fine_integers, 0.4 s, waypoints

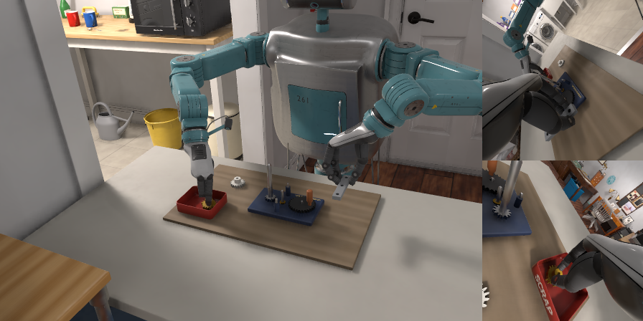R 677 -37 37, 0 0 -100, 77 64 0, 4, tips 15 34 125, 15 61 125, 7 45 63. L 546 257 105, 17 2 -98, -14 99 0, 13, tips 15 -31 124, 21 -58 126, 4 -59 125. Base. Camera 1330 564 614, -70 -53 -48, -57 82 -7
67652,-3695,3667,13344,28403,-48,367,1465,3425,12462,1550,6061,12509,668,4523,6276,54623,25683,10547,-2021,29615,187,1267,1540,-3113,12424,2092,-5848,12588,449,-5913,12511,0,0,0

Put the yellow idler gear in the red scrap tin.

67645,-3689,3579,13269,28475,-47,616,1459,3215,12489,1548,6181,12514,656,4424,6353,54682,25626,10517,-2003,29608,241,0,1719,-4855,11853,2074,-4577,12047,404,-5279,12197,-25,-7,-1
